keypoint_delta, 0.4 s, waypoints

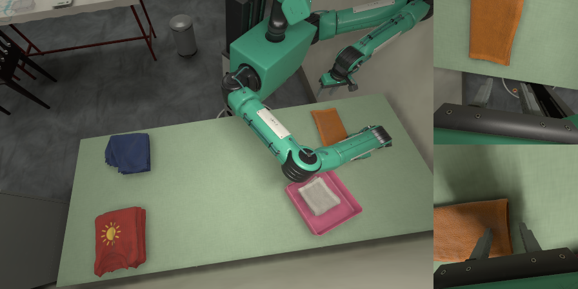R 569 917 346, -2 100 9, 13 9 -99, 50. L 473 785 601, 1 100 0, -99 1 -13, 49. Base. Camera 947, -6 91 40, 100 6 0

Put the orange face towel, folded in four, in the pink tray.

R500511501498500499501500500 L501500500499499501499500501 B500500500
